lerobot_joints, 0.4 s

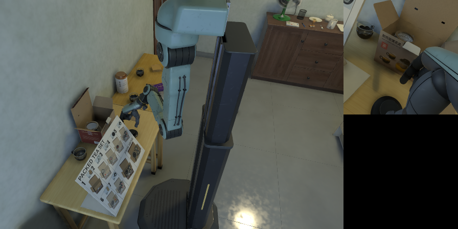R joints 66 -3 93 39 -84 -60, 353 -260 820, 3 24 -97, 100 -7 1, 41, tips 20 15 148, 20 97 150, 8 53 89, -13 48 80. Torso joints 767. Base. Camera 64 755 1881, 2 -73 -68, -100 -6 4
{"j1.pos": 66.3, "j2.pos": -3.3, "j3.pos": 93.5, "j4.pos": 39.3, "j5.pos": -83.7, "j6.pos": -60.2, "grip.pos": 35, "thumb_x.pos": 19.7, "thumb_y.pos": 14.6, "thumb_z.pos": 148.2, "index_x.pos": 19.9, "index_y.pos": 96.6, "index_z.pos": 149.6, "middle_x.pos": 8.2, "middle_y.pos": 52.6, "middle_z.pos": 89.4, "ring_x.pos": -13.4, "ring_y.pos": 48.2, "ring_z.pos": 79.5, "t1.pos": 767.1, "forward.pos": 0.0, "left.pos": 0.0, "turn_left.pos": 0.0}

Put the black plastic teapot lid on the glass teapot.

{"j1.pos": 67.5, "j2.pos": -3.2, "j3.pos": 91.6, "j4.pos": 39.4, "j5.pos": -82.9, "j6.pos": -60.1, "grip.pos": 36, "thumb_x.pos": 19.8, "thumb_y.pos": 14.2, "thumb_z.pos": 148.2, "index_x.pos": 19.9, "index_y.pos": 97.1, "index_z.pos": 149.6, "middle_x.pos": 8.2, "middle_y.pos": 52.7, "middle_z.pos": 89.9, "ring_x.pos": -13.4, "ring_y.pos": 48.1, "ring_z.pos": 79.8, "t1.pos": 767.1, "forward.pos": 0.1, "left.pos": 0.0, "turn_left.pos": 0.0}
